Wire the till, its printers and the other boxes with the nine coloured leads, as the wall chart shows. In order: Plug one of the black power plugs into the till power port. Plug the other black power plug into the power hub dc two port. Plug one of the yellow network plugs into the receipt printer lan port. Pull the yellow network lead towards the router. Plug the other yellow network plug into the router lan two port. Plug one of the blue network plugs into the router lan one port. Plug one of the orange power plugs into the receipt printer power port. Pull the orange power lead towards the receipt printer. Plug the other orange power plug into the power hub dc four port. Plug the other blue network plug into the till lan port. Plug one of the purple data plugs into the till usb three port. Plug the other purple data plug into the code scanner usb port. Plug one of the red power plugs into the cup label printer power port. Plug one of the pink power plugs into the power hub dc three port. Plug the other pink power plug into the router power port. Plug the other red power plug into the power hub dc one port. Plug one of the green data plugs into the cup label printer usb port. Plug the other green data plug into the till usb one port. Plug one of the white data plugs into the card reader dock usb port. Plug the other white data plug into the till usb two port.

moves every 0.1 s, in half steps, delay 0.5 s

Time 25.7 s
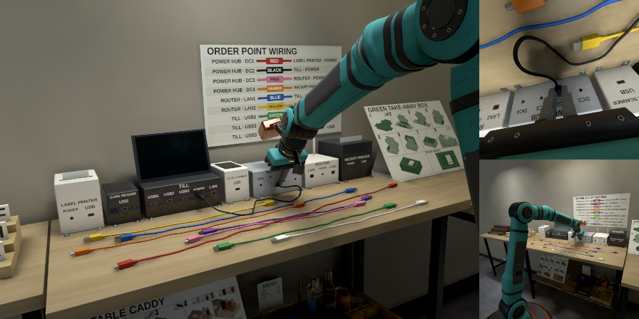C511 R523571518475582551410500456011

hold
hold
hold
R502490491
R505474478500504500500
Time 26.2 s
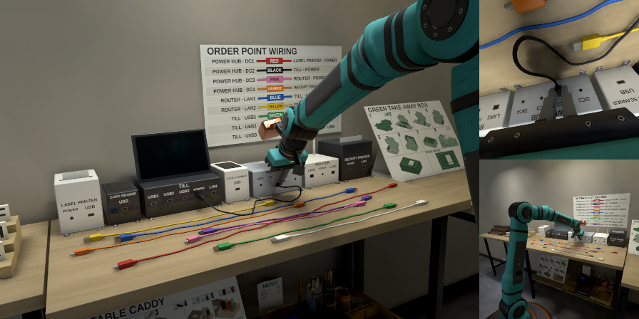C511 R523571518475582552410500456012

R507458459500512500492
R505446443498522499500
R502448436498532499500
R497460443498540499500
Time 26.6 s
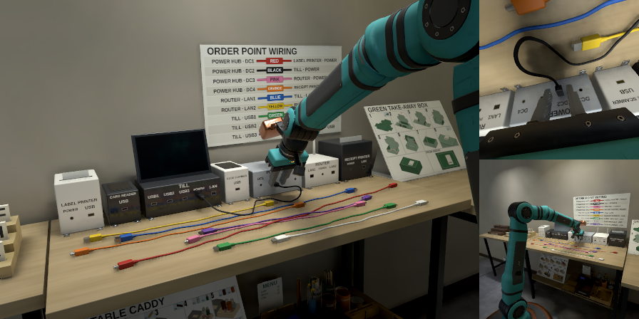C511 R524571518474581552410500456028

R494474456500546500500
R492486473500550500500
R492492483500550500500
R491496490500550500500
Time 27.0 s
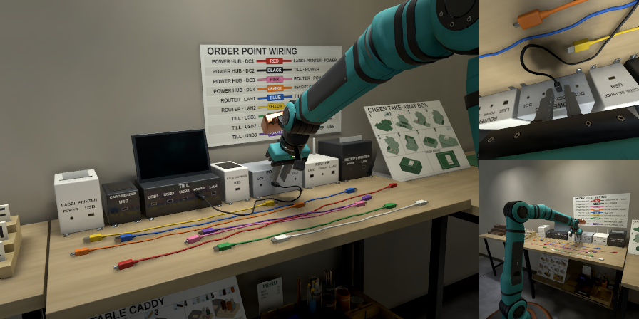C511 R525565512478582553408500462020

R494496491500550500500
R492496492502552500500
R494496491502552500500
R492498492502550500500
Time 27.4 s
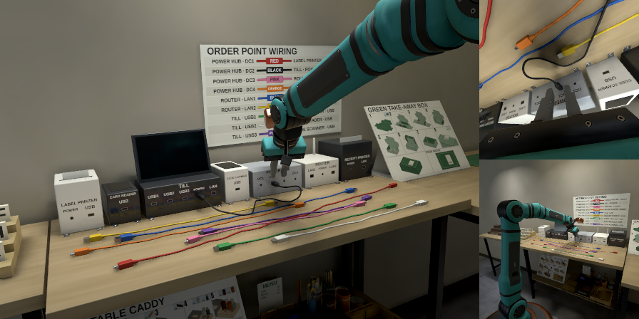C511 R524561506492582557401500486020

R494498491500550500500
R492498492500550500500
R491498490500550500500
R493498489500550498500
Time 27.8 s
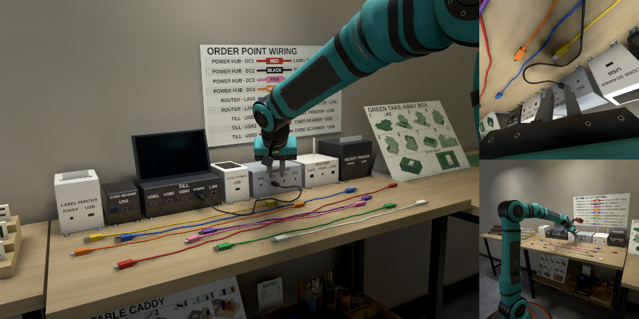C511 R523561504507582557401500513020

R493498489500550498500
R493500489500550498500
R493498489500550500500
R491498490500550500500
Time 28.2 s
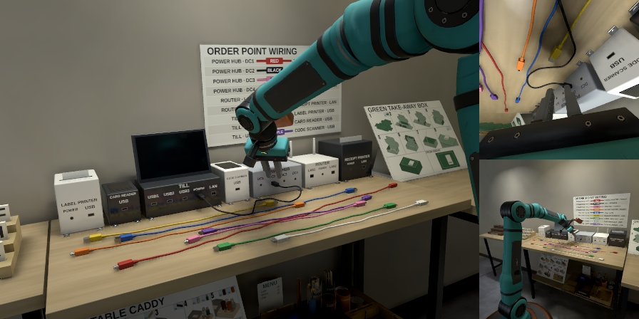C511 R521561503522582553408499539020

R491500490500550500500
R491502488498550500500
R486510485498550500500
R481518480500548500500
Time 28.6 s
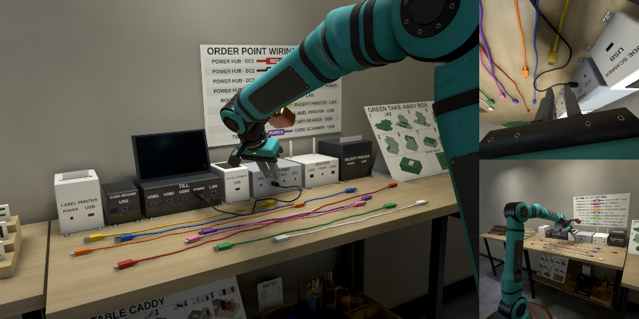C511 R520561502536582545422500563020

R477526479500540500500
R479526480500532500500
R484520485498520500500
hold
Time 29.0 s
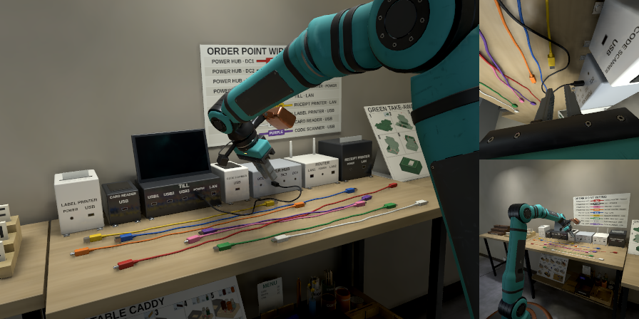C511 R518562500547582533442500582020

hold
R501500498500502500500
hold
hold
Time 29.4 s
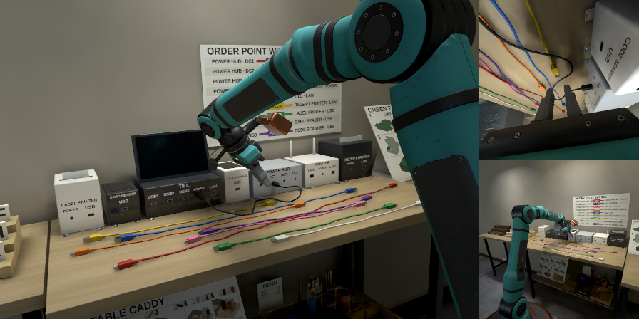C511 R515565497553582523461499592020

hold
R508512500500492500500
R515526503500486500500
R515538505500484500500
R513542503
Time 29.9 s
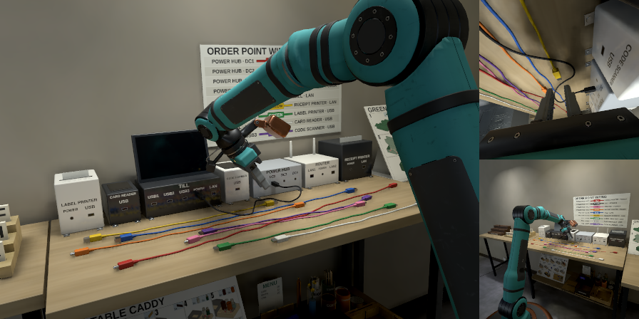C511 R514567497553582520464500593020

R506544501500494500500
R504542499
R502536500
R502526500
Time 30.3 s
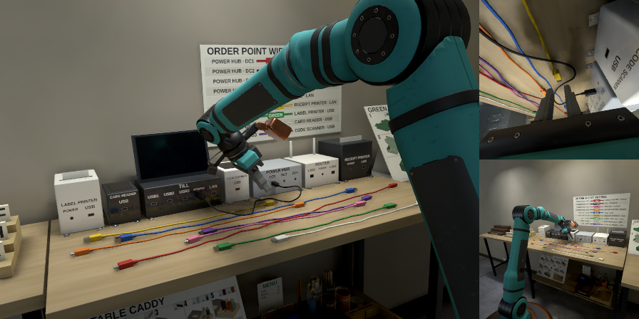C511 R515569497553582522461500592020

R502516500
hold
hold
R501498498500500500479
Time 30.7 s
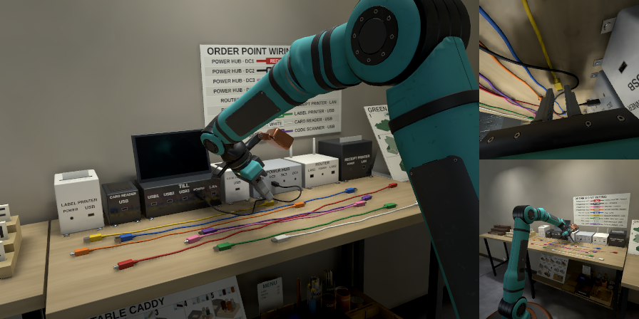C511 R516576497552582524457500590020

hold
hold
hold
hold
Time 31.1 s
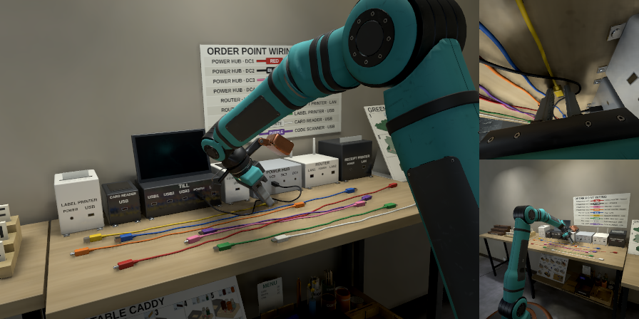C511 R516579497552582524457500590020

hold
R506480501500496500500
R512460506500490500500
R525436511500478500500
R539424518500468500500
R560428527502458500500
R578440537502454501500
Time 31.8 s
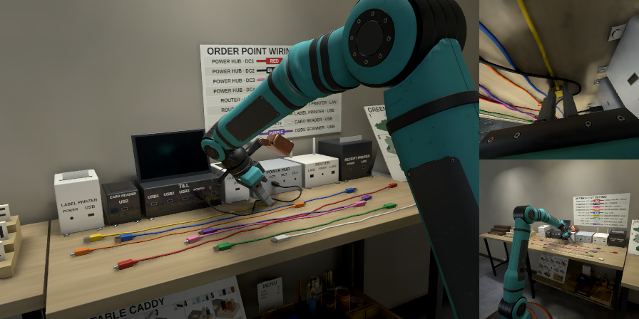C511 R516579497552582524457500590013

R599458547502452501500
R615476554500450502500
R626486559502450500500
R633492562502450500500
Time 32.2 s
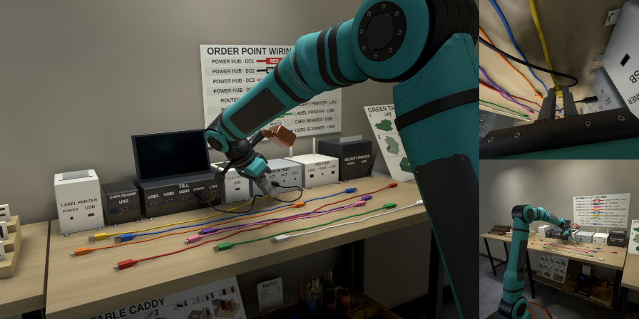C511 R519572499550582528449501586013

R633492562502450500500
R633494562502450500500
R635494561502450500500
R635494561502450500500
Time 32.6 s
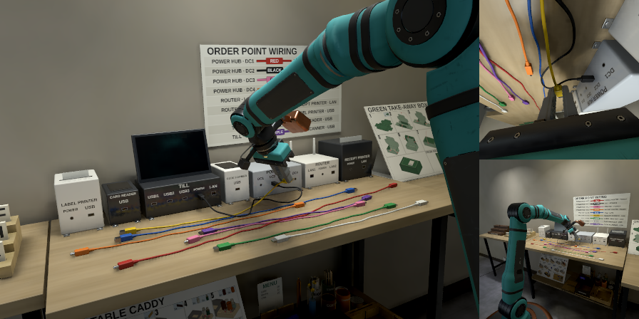C511 R533565506540582540429500570013

R635494561502452500500
R633494562502452500500
R633494562502450500500
R633494562502450500500
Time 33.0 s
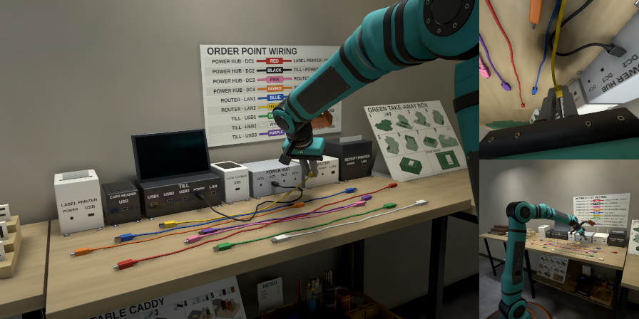C511 R553564516528582550413500548013

R633492562502450500500
R631494560502450500500
R621498560502450500500
R606508560502450500500
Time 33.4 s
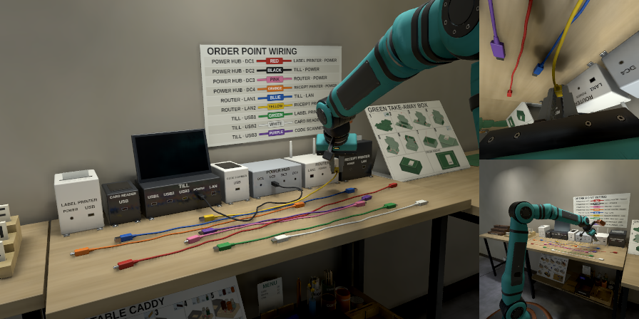C511 R574564526513582555403500523013

R579522558502450500500
R554534555502450500500
R527538553500458500500
R511534547500466500500
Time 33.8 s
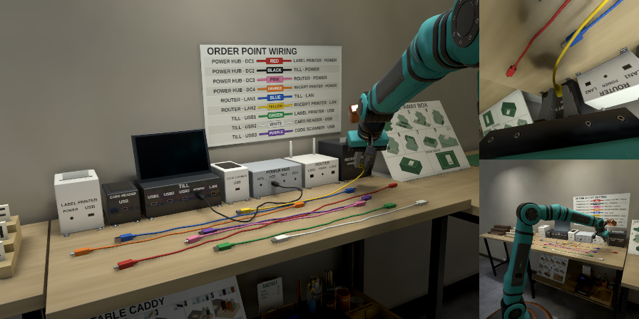C511 R595563536498582557400500497013

R498522537500478500500
R495510524
R494502512
hold
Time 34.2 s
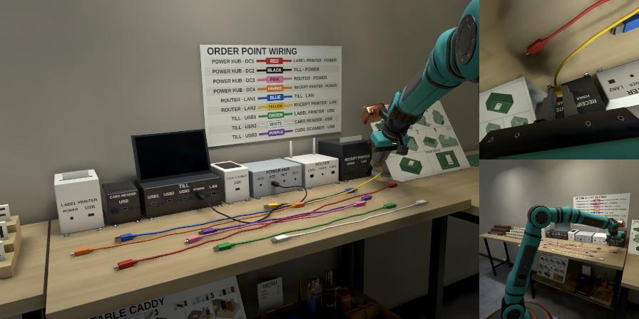C511 R609566546483582555405500470013

hold
hold
hold
hold
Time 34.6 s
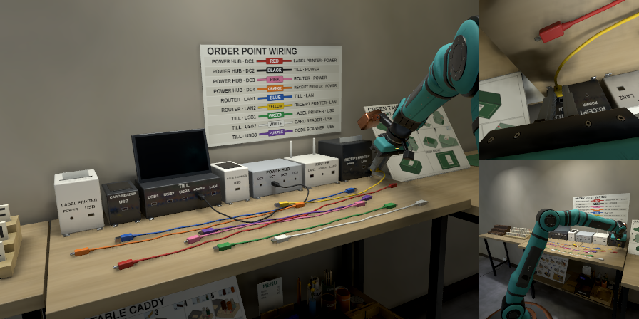C511 R611571553475582551410500456013

hold
R497496497
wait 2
R496494507
R492494518
R489496525
R487498525
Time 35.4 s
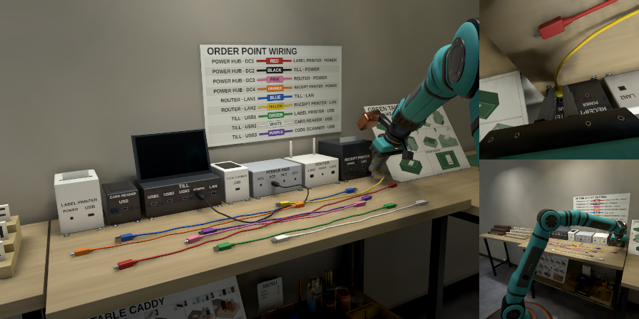C511 R610571554474582551411500455013

R487496524
R487494522
R487498522
R487498524
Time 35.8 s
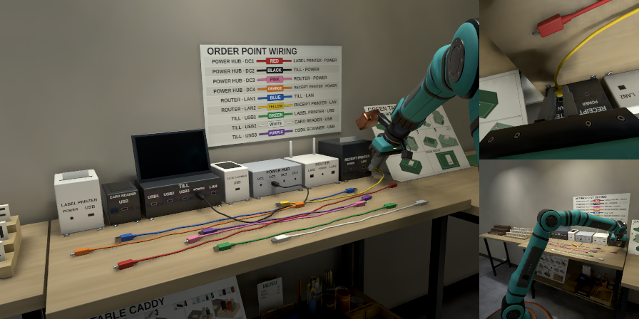C511 R610571554474582551411500455013

R487500522
R488500519
hold
hold
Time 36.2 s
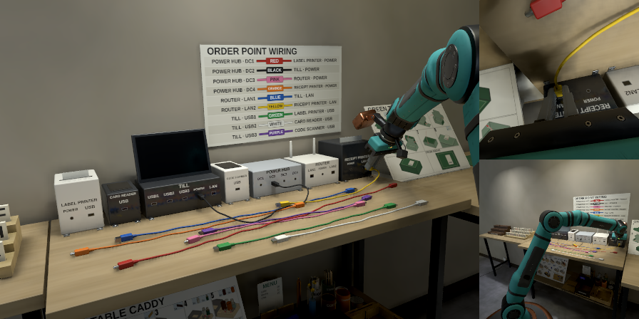C511 R608571559474582551411500455013

hold
R491500512
hold
R489502515
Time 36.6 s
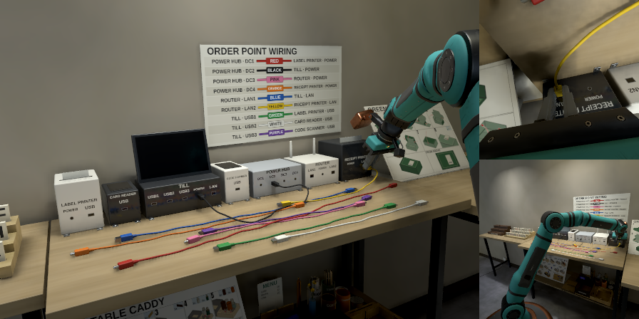C511 R607571561475583550411500455013

hold
hold
R492500508
R495498503
R498498499
R499496494
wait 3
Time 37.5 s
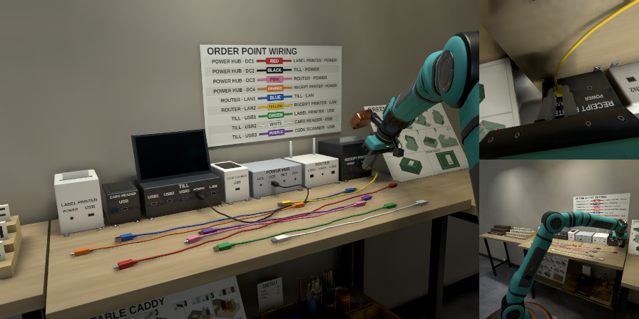C511 R607571561475583550411500455013

R495496497500498500515
hold
hold
hold
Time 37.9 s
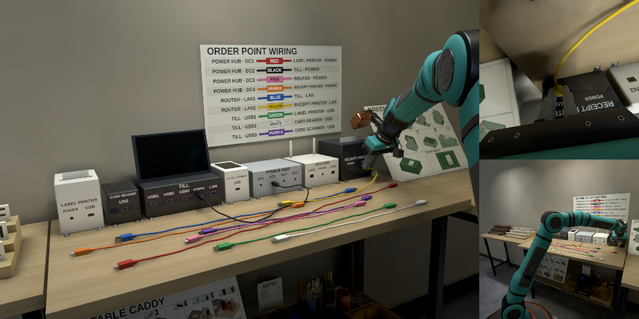C511 R607571561475582551410500456013

R502488489500498500500
R504472474500496500500
R501454452500488500492
R494442430500476502500
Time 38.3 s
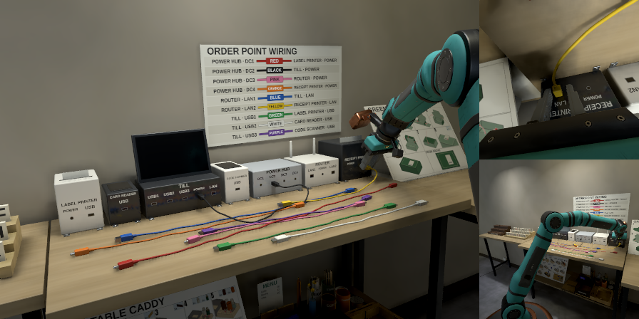C511 R606571561475582551411500455028

R482446420500464502500
R467456419500456500500
R454472426500452500500
R444486435500450500500
